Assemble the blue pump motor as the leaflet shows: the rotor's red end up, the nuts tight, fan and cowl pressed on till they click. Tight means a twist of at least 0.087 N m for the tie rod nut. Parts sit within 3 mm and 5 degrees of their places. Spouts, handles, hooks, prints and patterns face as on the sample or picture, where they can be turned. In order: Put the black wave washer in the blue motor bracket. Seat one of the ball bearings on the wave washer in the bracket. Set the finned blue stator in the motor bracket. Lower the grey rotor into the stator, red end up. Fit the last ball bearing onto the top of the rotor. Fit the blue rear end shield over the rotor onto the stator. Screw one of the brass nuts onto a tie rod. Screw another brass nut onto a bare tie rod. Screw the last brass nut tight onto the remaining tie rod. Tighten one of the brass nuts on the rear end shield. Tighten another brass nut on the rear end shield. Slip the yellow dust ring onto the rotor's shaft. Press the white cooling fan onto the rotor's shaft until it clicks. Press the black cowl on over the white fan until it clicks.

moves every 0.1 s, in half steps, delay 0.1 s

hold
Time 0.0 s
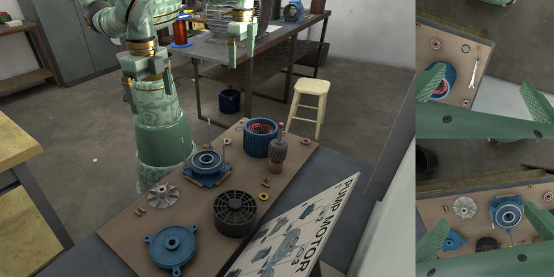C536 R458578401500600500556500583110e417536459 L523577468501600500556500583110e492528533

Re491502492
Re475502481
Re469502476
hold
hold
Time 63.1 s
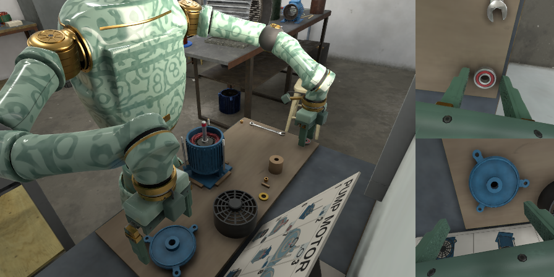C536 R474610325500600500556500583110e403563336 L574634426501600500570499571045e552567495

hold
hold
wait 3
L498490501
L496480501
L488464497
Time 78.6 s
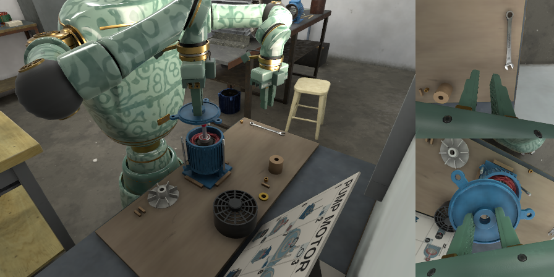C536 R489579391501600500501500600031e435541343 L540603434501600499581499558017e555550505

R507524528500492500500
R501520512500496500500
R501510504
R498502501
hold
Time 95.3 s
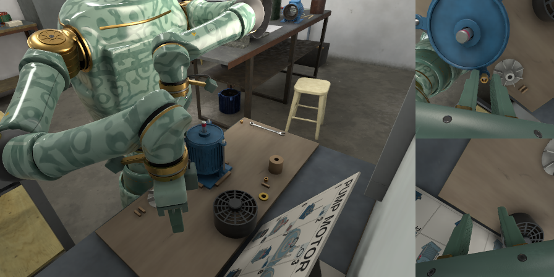C536 R479603328500600501482499598038e410568338 L476599390501600499490500400017e523537444

L500498500500390500500
L498498501498388501500
L498498501498388501500
L498498501500388500500
L500498500500388500500
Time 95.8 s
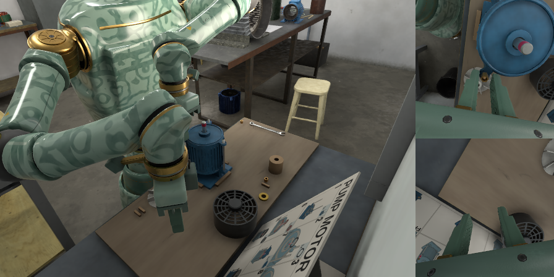C536 R479603328500600501482499598038e410568338 L476599390501600499581499441017e519525445

L500500500500388500500
L500500503501388502500e487478503
L500498503500388503500e500494503
L500500500498388501500e504502502
L500500500500394500500e502504499
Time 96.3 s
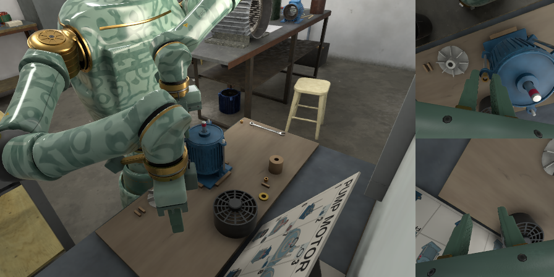C536 R479603328500600501482499598038e410568338 L476599390501600499592500540017e515517445

L498498501500402500500e500500500
L498498501500428500500e502504499
L498500501500466500500
hold
hold
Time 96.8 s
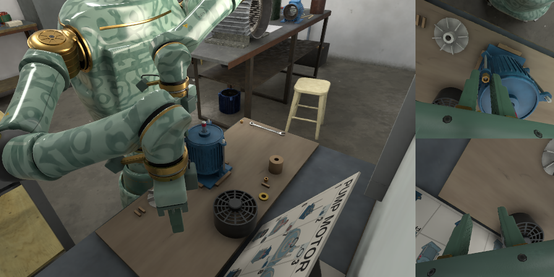C536 R479603328500600501482499598038e410568338 L476599390501600499551500586017e515518445

hold
L501498502500500500491
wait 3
L499498498500500500497
L499498498500500500507
L499498498500520500500
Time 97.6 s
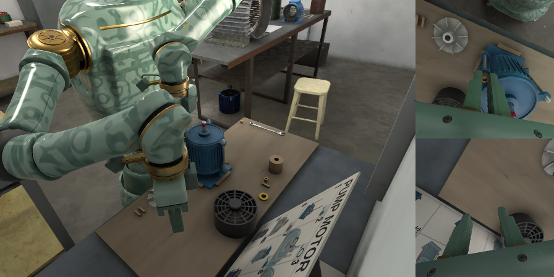C536 R479603328500600501482499598038e410568338 L476599390501600500551500586009e515518445

L500498500500556500500
L500500500498586501500
L498500501498604501500
L498500501500610500500
L498500501500612500500
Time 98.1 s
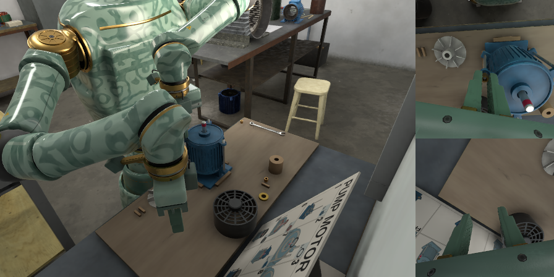C536 R479603328500600501482499598038e410568338 L476599390501600499589500546009e519524445

L498500501500612500500
L498500501500612500500
L498500501500612500500
L501500502500612500500
L501500502500612500500
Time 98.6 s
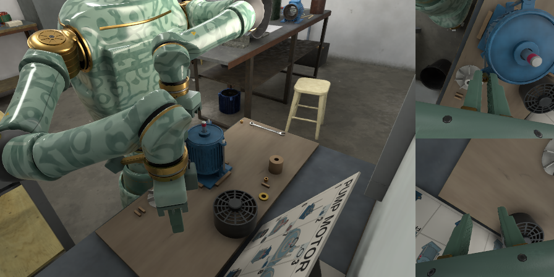C536 R479603328500600501482499598038e410568338 L476599390501600499584499446009e523537444

L501500502500612500500
L501500502500612500500
L500500500500612500500
L500500500499612498500e496550498
L500500500499612498500
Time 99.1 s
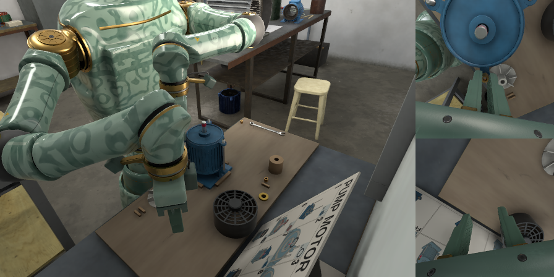C536 R479603328501600501482499598038e410568338 L476599390501600500497500400009e524548444

L500500500500612500500
L500500500500612500500
L500500500500612500500e490548500
L498500501500612500500
L498500501498612501500e492532499
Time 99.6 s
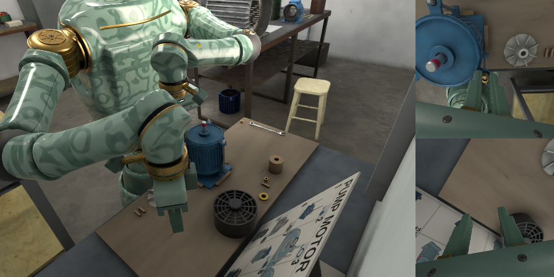C536 R479603328500600501482499598038e410568338 L476599390501600500412501452009e522560443

L500500500500612503500e496516501
L500500500500612500500e498504501
L500500500500612500500e498502501
L500500500500606500500e500502500
L500500500500598500500
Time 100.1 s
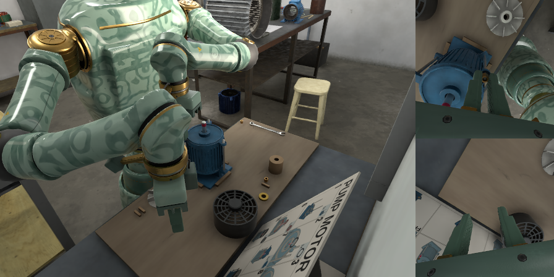C536 R479603329500600501482499598038e410568338 L476599390501600499414501551009e521564443

L500500500500574500500
L498500501500536500500
hold
hold
L498500501500500500510
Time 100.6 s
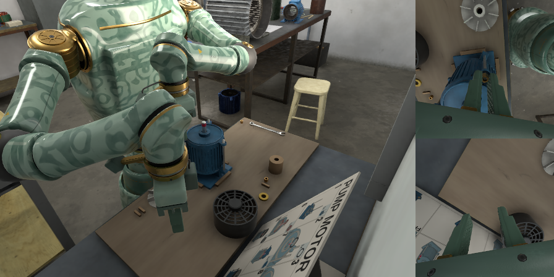C536 R479603328500600501482499598038e410568338 L476599390501600499451501587009e520566443

L500500500500500500508
hold
hold
hold
hold
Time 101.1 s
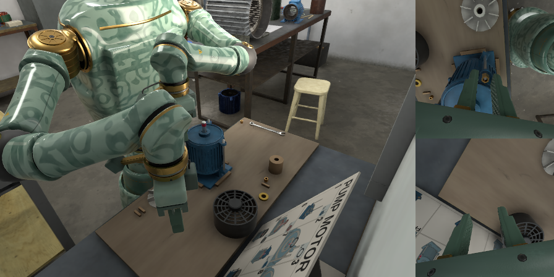C536 R479603328500600501482499598038e410568338 L476599390501600499451501587019e520567443

L498498501500494500500
L498498501500462500500
L500500503500428500500
L501500502500404500500
L500498500500392500500e514462502
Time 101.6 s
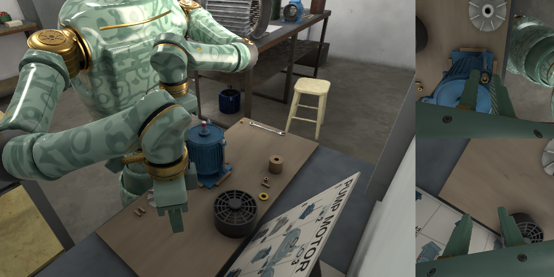C536 R479603328500600501482499598038e410568338 L476599390501600500430501571017e521563443

L500498500500388500500
L498498501500388500500
L498498501499388498500
L498498501499388498500e505462504
L500498500498388501500
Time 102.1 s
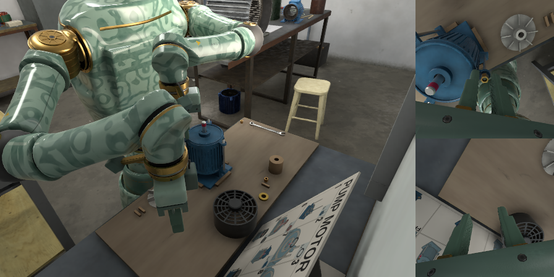C536 R479603328500600501482499598038e410568338 L476599390501600499403501477017e524552444

L500500500498388501500
L501500502500388500500
L500498503500388500500
L498498501500390500500
L498498501500388500500
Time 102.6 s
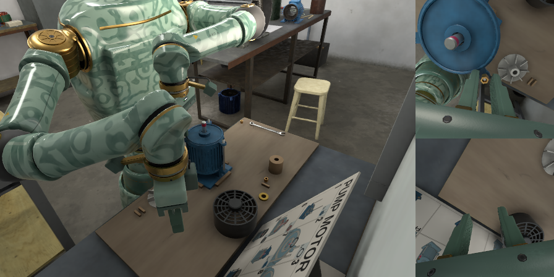C536 R479603328500600501482499598038e410568338 L476599390501600499470499405017e524541444

L500498500500388500500
L498498501500388503500
L498498501498388501500
L498498501500388500500
L500498500500390500500
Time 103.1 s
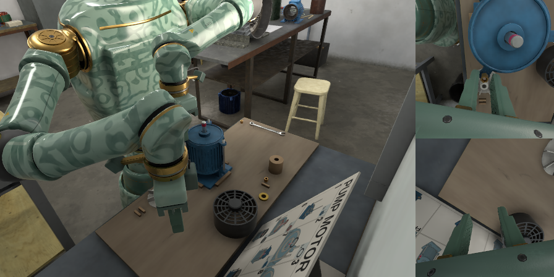C536 R479603328500600501482499598038e410568338 L476599390501600499567499426017e521528445

L500498500498388501500
L498498501498388501500
L498498501501390502500e478468502
L498498501501390502500e491486502
L501500502500390500500e500500500
